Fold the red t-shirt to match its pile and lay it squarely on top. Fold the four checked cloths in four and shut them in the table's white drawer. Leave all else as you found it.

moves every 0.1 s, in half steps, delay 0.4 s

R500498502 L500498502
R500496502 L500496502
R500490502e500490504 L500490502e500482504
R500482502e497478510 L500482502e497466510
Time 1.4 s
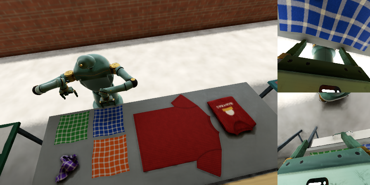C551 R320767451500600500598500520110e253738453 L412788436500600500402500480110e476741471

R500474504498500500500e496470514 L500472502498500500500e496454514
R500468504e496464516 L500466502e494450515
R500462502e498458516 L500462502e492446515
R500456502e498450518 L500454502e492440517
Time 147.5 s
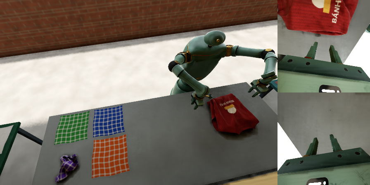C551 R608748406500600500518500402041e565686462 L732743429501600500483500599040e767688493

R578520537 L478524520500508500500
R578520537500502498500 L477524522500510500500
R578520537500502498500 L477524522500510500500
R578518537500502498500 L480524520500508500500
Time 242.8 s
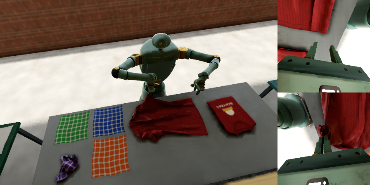C551 R516755447500600500514500401005e446695461 L626762453500600500482500598042e670712511

L506498468 B483500500
L505498470 B484500500
L505498470 B485500500
L505500470500502500500 B486500500
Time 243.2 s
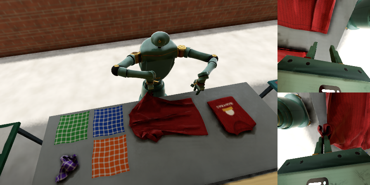C551 R515755455500600500514500401005e445695468 L626762453500600500482500598042e667713514

L505500474 B486500500
L503500476 B487500500
L503498478 B487500500
L505498478 B488500500
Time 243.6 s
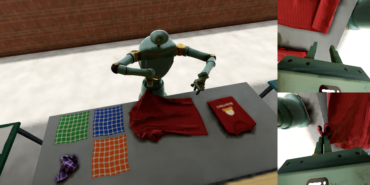C551 R514755460500600500514500401005e443695475 L626762453500600500483500598042e663713516

L504498480498500498500 B490500500
L504500482 B491500500
L502500484 B492500500
L501498488 B493500500
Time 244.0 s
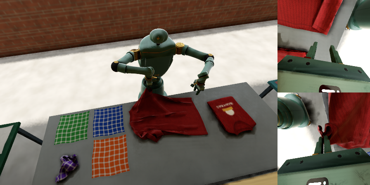C551 R513755466500600500514500401005e443695480 L626762453499600500483499599042e659713518

L501498490 B494500500
L503500492 B495500500
L501500494 B497500500
L500498498 B498500500
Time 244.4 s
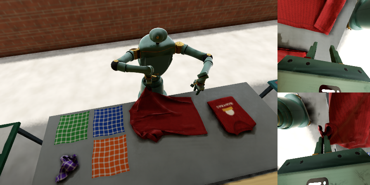C551 R512755469500600500514500401005e442695483 L626762453500600500483500599042e657713519

L500498498
hold
hold
hold
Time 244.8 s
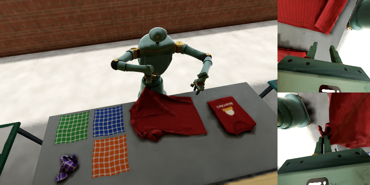C551 R512755471500600500514500401005e442695485 L626762453500600500483500599042e656713519

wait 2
R493504505
R487512511502498500500
R478520516504498500500
R474524519506498501500
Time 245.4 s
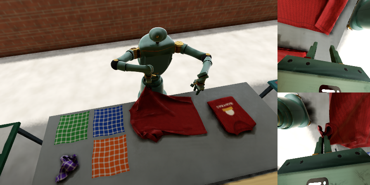C551 R512755471500600500514500401005e442695485 L626762453500600500483500599042e655713520

R471526523506498501500
R473526525506498501500
R473526525506498501500
R473526525506498501500
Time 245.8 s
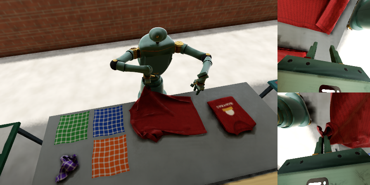C551 R508759474499600502515502401005e438698486 L626762453500600500483500599042e655713520

R473526527508498501500
R475526527508498503500
R476526529508498503500
R476526531508500501500
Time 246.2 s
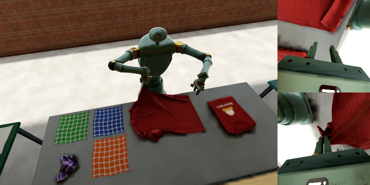C551 R502764479499600506516506402005e433701489 L626762453500600500483500599042e655713520

R476524531510500501500
R476524531510500501500
R478522534510500503500
R480522534508500503500
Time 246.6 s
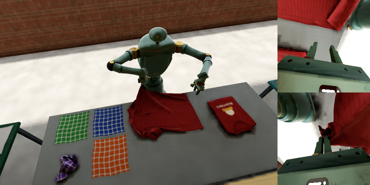C551 R497770484498599512517512402005e429705492 L626762453500600500483500599042e655713520

R483518528508500501500
R488512521506500501500
R492506513
hold
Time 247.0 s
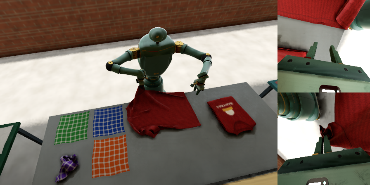C551 R492776492496598519517519403005e425708494 L626762453500600500483500599042e655713520

hold
hold
hold
R502498500 B500500499
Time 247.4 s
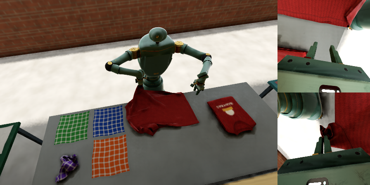C551 R491777494496598520517521404005e424709495 L626762453500600500483500599042e655713520

R504498500500498500500 B501500497
R506500501 B502501495
R508500501500496500500 B503501492
R510498501500496500500 B503501490
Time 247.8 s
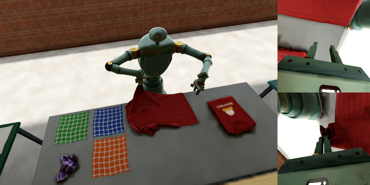C551 R491777494496598521517521404005e424709495 L626762453500600500483500599042e655713519

R510498503500496500500 B504501488
R512500503500496500500 B504501487
R516500502500494500500 B505501485
R516500502500492500500 B506502483
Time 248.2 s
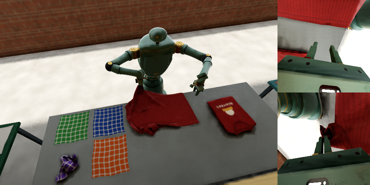C551 R491777494496598520517521404005e424709495 L624762450500600500485500599042e654713516

R518498502500492500500 B506502481
R520498500500492498500 B507502480
R520498502500492498500 B507502479
R520500502500492500500 B507502478
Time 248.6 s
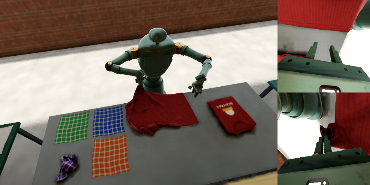C551 R491777494496598520517521404005e424709495 L618762443500600500490500600042e652713509

R524500503500490500500 B508502476
R524498503500490500500 B508502476
R524500503500490500500 B508502475
R524500505500490500500 B509502475
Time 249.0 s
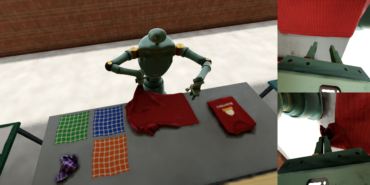C551 R491777494496598520517521404005e424708495 L610762436500600500497500600042e648713499

R524498503500490500500 B509502475
R524498501500492500500 B508502475
R524498503500492500500 B508502475
R522500505500490498500 B508503476
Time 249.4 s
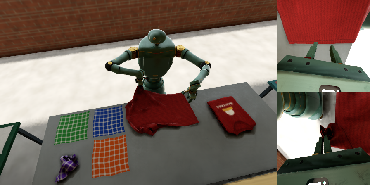C551 R491777494496598520517521404005e424708495 L600762427500600500504500600042e643713488

R522500503500490498500 B508503476
R522500503500492500500 B508502477
R520498502500492500500 B508502478
R520498502500492500500 B507502479
